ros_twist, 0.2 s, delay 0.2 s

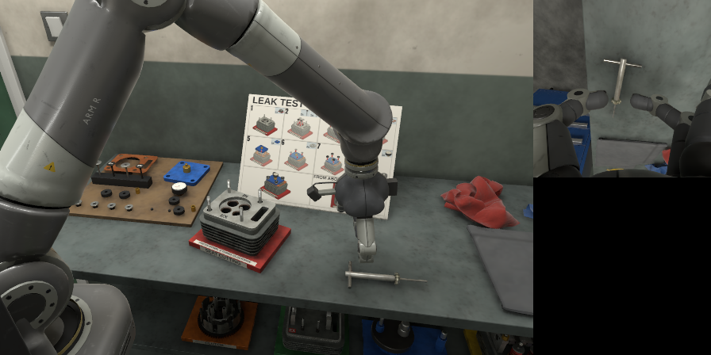R 340 -510 96, -1 -13 -99, 100 -6 0, 29, tips 0 -31 159, 30 121 160, 0 21 158, -30 121 160. Base. Camera -267 -322 622, 86 1 -52, 1 -100 0

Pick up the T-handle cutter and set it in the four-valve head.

twist: {linear: {x: -0.004, y: -0.008, z: -0.061}, angular: {x: -0.01, y: 0.00, z: -0.10}}
gripper: {position: 0.031}
thumb: {thumb_x: 0.000, thumb_y: 0.000, thumb_z: 0.000}
index: {index_x: 0.000, index_y: 0.000, index_z: 0.000}
middle: {middle_x: 0.000, middle_y: 0.000, middle_z: 0.000}
ring: {ring_x: 0.000, ring_y: 0.000, ring_z: 0.000}
cmd_vel: {linear: {x: 0.000, y: 0.000}, angular: {z: 0.00}}
